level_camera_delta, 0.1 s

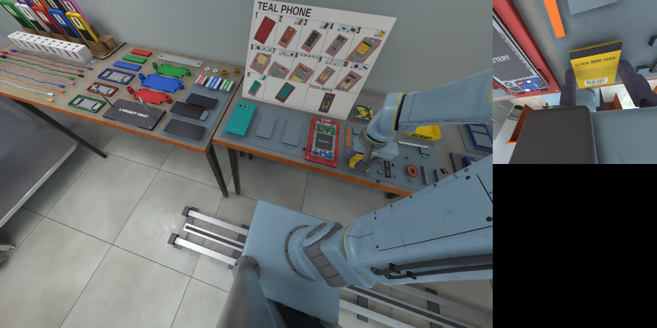R 344 464 268, 1 100 0, 95 -1 -31, 57. Base. Camera 1309, 0 89 46, 100 0 0

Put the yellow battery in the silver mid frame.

R499490500500500500494 B500500500
